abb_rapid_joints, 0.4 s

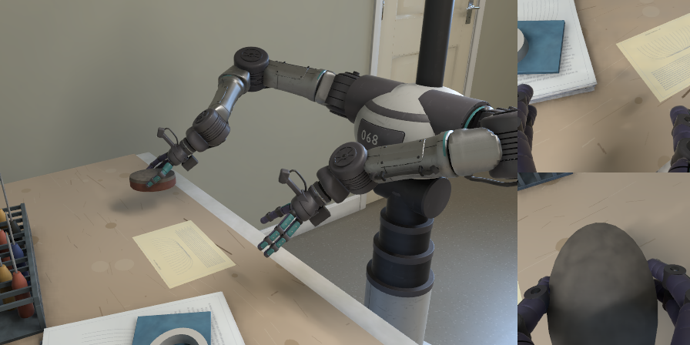R joints 117 60 46 105 39 57 5, 448 -339 83, 70 -37 -61, -46 -89 0, 57, tips 0 -36 96, 8 31 97, -8 33 97. L joints 114 37 60 114 49 36 -21, 421 50 117, 66 -42 -62, -57 -82 -6, 83, tips 0 50 96, 8 -49 97, -8 -49 97. Torso joints 209. Camera 808 587 513, -52 -75 -40, -82 58 -1
T_ROB_R: MoveAbsJ [116.9,59.8,45.5,104.6,39.1,57.2,5.3], vmax, fine, tool0;
T_ROB_R: g_MoveTo 57.2;
T_ROB_R: Set_thumb [0.0,-36.2,96.5];
T_ROB_R: Set_index [7.6,31.3,97.0];
T_ROB_R: Set_middle [-7.6,33.2,96.9];
T_ROB_L: MoveAbsJ [114.4,36.7,59.7,114.3,49.0,36.4,-21.3], vmax, fine, tool0;
T_ROB_L: g_MoveTo 83.2;
T_ROB_L: Set_thumb [0.0,49.7,96.0];
T_ROB_L: Set_index [7.6,-49.3,96.7];
T_ROB_L: Set_middle [-7.6,-48.9,97.1];
Set_torso [208.5];

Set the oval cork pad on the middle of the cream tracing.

T_ROB_R: MoveAbsJ [113.7,45.5,49.2,106.4,40.2,59.5,11.2], vmax, fine, tool0;
T_ROB_R: g_MoveTo 42.3;
T_ROB_R: Set_thumb [0.0,-18.9,95.8];
T_ROB_R: Set_index [7.6,18.9,96.0];
T_ROB_R: Set_middle [-7.6,19.1,96.0];
T_ROB_L: Set_thumb [0.0,49.4,96.0];
T_ROB_L: Set_middle [-7.6,-49.2,97.0];
